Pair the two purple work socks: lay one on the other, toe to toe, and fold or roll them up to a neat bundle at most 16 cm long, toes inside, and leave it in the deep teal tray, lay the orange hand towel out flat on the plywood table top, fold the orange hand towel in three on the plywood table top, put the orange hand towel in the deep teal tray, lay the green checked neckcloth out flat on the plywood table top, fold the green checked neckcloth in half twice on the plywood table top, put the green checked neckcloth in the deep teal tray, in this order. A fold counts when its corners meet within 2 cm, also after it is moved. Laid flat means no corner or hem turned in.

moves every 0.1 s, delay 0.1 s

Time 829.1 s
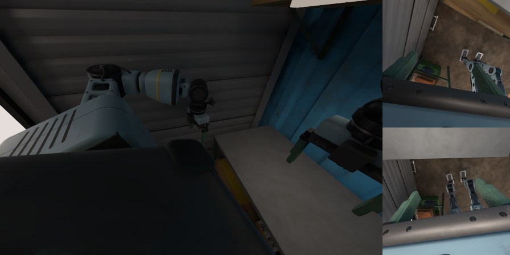C539 R567568289501600500545500411110e588527215 L507605366501600501545500411110e430541360 E563539

hold
E491500
E469499
E437499
E404498
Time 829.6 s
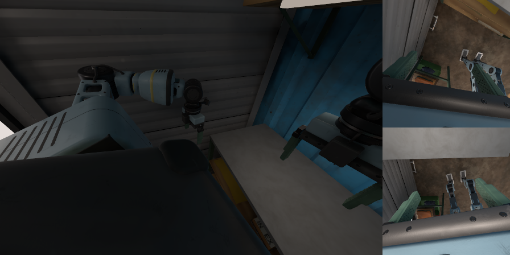C539 R563568293501600501551500414110e589527221 L498605366501600501551500414110e422541355 E559539

E377498
E360498
E357498
E366498
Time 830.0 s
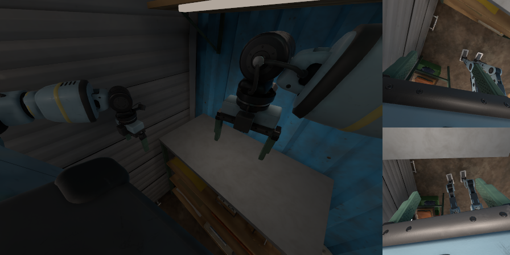C538 R524568316500600501587500450110e583528266 L432605347500600501587500451110e371541300 E530539

E387498
E417498
hold
hold
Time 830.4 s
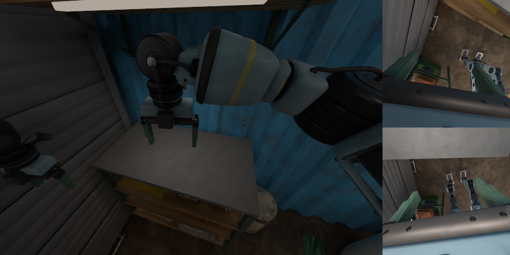C538 R483568318500600501600500495110e558528300 L387605303500600501600500496110e354541234 E503538

hold
hold
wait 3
B499500501
B495500508
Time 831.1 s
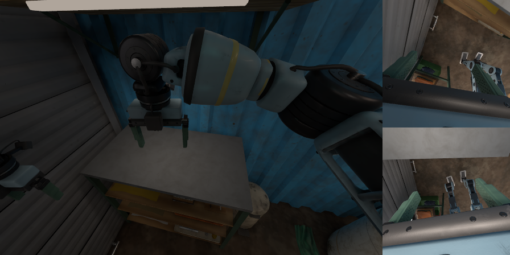C538 R480568317500600501600500500110e555528302 L384605298500600501600500500110e354541227 E500538

B487500519
B479499531
B471499541
B465498551
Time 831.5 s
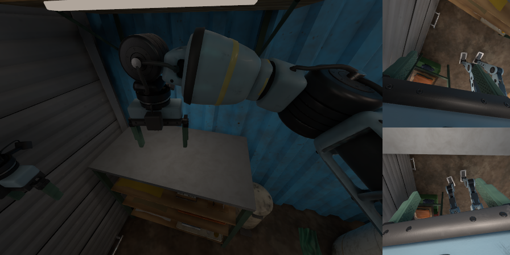C538 R480569317500600500600500500110e555528302 L384605298500600500600500500110e354541226 E500538

B459498560
B454497567
B450497573
B448496577
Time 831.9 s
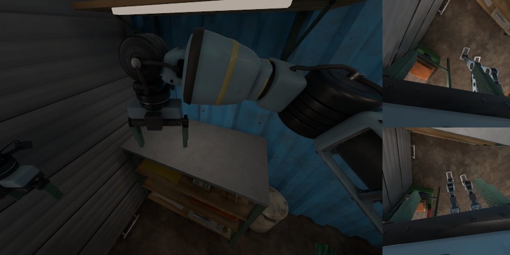C538 R480569317500600501600500500110e555528302 L384605298500600501600500500110e355541226 E500538

B447496578
B447496578
B448496577
B451496573
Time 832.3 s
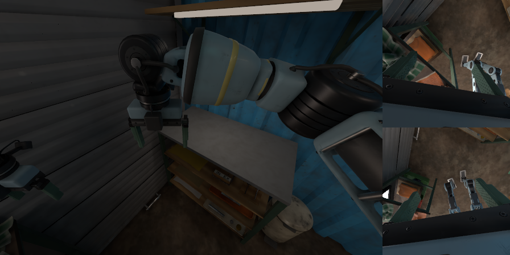C538 R480568317500600501600500500110e553528301 L384605298500600501600500500110e354541220 E500538

B455497567
B459498560
B465498551
B472499541
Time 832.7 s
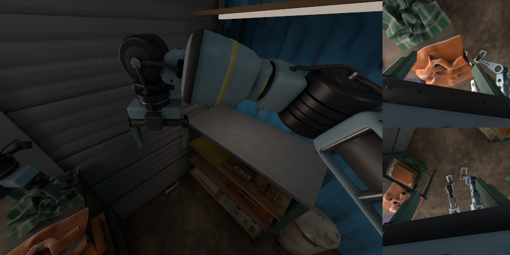C538 R480568317500600501600500500110e555528303 L384605299500600501600500500110e355541228 E500538

B480499530
B488500519
B495500508
B499501502
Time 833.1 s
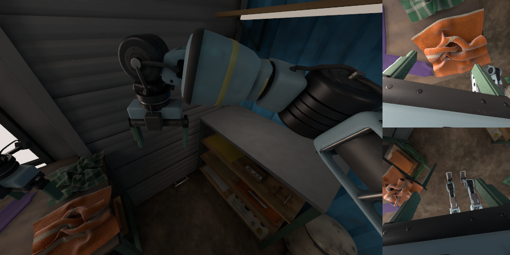C538 R480568317500600501600500500110e555528303 L384605299500600501600500500110e354541228 E500538

B500503501
B500506503
B500509505
B499511507
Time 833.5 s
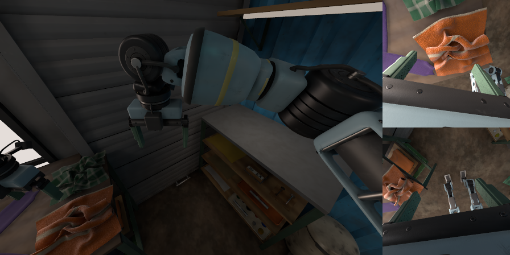C538 R480568317500600501600500500110e555528302 L384605298500600501600500500110e354541227 E500538

B499513509
B499516510
B499518511
B499520512
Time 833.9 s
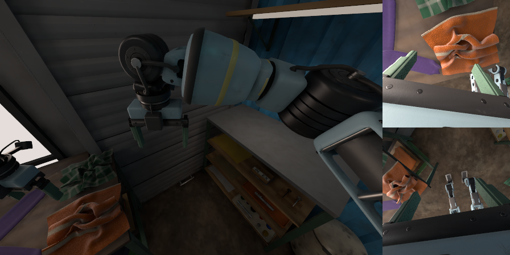C538 R480568317500600501600500500110e555528302 L384605298500600501600500500110e354541227 E500538

B498522513
B498524514
B498526516
B499528517
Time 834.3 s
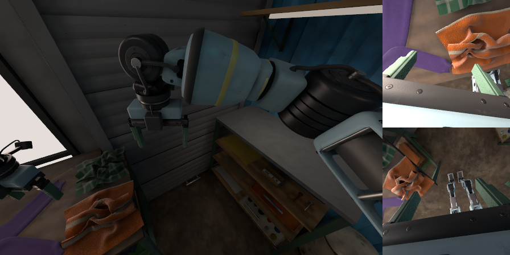C538 R480568317500600501600500500110e555528302 L384605298500600501600500500110e354541227 E500538

B499529518
B498531519
B498533520
B498534521
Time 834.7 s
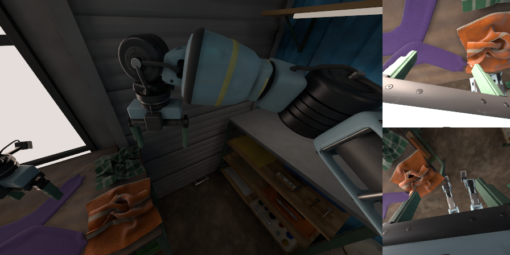C538 R480568317500600501600500500110e555528302 L384605298500600501600500500110e354541227 E500538

B498535521
B497536522
B497537523
B497538523
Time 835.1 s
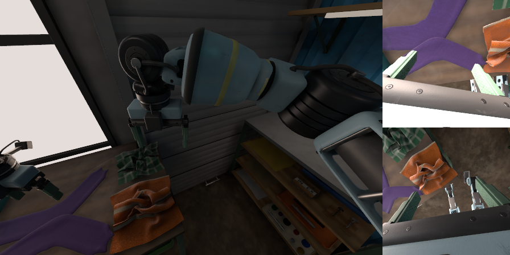C538 R480568317500600501600500500110e555528302 L384605298500600501600500500110e354541227 E500538

B498540524
B498540524
B497539524
B497540525
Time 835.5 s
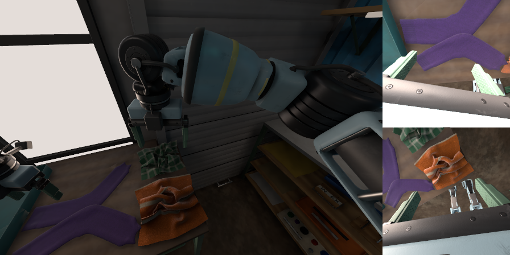C538 R480568317500600501600500500110e555528302 L384605298500600501600500500110e355541227 E500538

B497540525
B498540524
B498540524
B497540524
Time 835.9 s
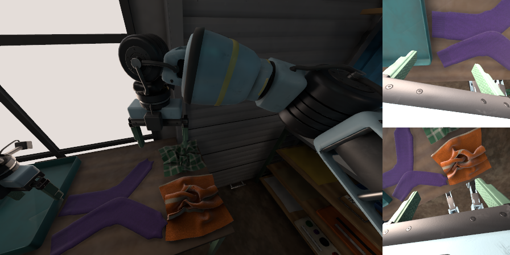C538 R480568317500600501600500500110e555528303 L384605298500600501600500500110e355541227 E500538

B497539524
B497538523
B498538523
B498537523
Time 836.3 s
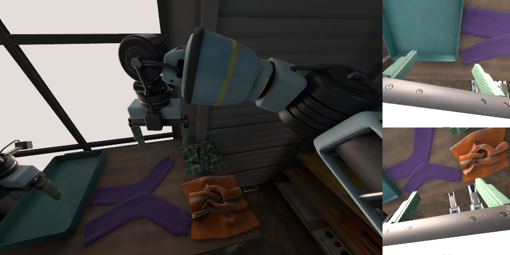C538 R480568317500600501600500500110e555528303 L384605298500600501600500500110e355541227 E500538

B498536522
B498535521
B498534520
B498532520
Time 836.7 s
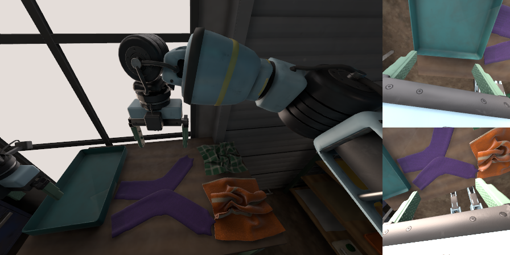C538 R480568317500600501600500500110e555528302 L384605298500600501600500500110e355541227 E500538

B498530519
B498529518
B498527516
B498525515
